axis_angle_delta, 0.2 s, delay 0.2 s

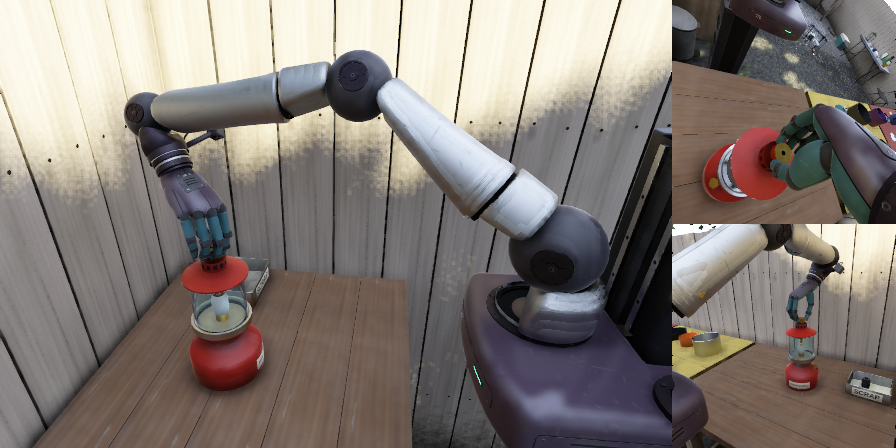R 578 -105 1097, 0 0 -100, -79 62 0, 22, tips 15 30 124, 21 66 125, 4 67 125, -13 64 121, -27 66 109. Base. Camera 311 483 1457, 8 -88 -46, -100 -9 1

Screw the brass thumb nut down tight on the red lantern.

position: -0.3 0.1 0.0; rotation: 0.00 0.00 -1.00 43.3; gripper: 0.7; thumb: 0.3 2.7 -1.0; index: -0.1 -1.7 -0.6; middle: 0.1 -0.9 -0.3; ring: 0.0 -0.2 0.0; little: 0.0 -0.2 0.0
base: 0.0 0.0 0.0
